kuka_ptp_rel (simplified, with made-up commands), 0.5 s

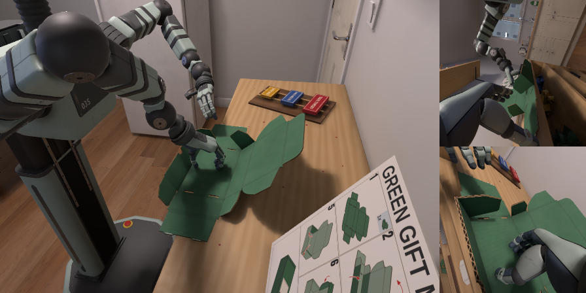R joints 122 11 52 124 44 26 -6, 429 -13 895, -1 1 -100, 93 38 0, 44, tips 13 11 104, 17 67 105, 3 68 105, -10 68 102. L joints 142 77 -1 126 -16 -25 -139, 397 188 922, 51 -48 -72, 2 84 -54, 81, tips 13 10 103, 18 -89 104, 3 -89 105, -11 -90 102. Torso joints 708. Base. Camera 611 -583 1399, -19 78 -60, 98 22 -4

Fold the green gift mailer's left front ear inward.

R: GRIP(52.6)
R: SET_middle({middle_x 1.0, middle_y 0.2, middle_z 0.1})
L: PTP_REL {A1 -42.67, A2 -3.29, A3 19.37, A4 -9.67, A5 -32.94, A6 -8.23, A7 3.90}
